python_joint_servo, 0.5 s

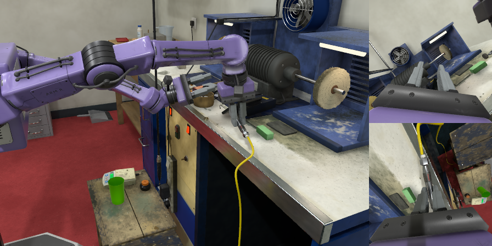R joints 113 17 29 30 120 92 76, 711 -336 928, 18 1 -98, -95 26 -17, 15. L joints 77 0 90 61 -57 56 54, 722 -128 984, 90 -32 30, -1 -70 -71, 36. Torso joints 620. Camera 230 -1045 1301, 36 84 -41, 92 -40 1
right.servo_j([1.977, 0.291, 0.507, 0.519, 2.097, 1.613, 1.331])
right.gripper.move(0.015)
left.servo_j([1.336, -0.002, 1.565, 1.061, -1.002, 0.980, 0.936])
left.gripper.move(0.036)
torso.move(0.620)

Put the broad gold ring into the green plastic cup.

right.servo_j([1.960, 0.463, 0.609, 0.692, 2.115, 1.060, 1.297])
right.gripper.move(0.000)
left.servo_j([1.367, 0.031, 1.673, 1.104, -0.373, 0.924, 0.643])
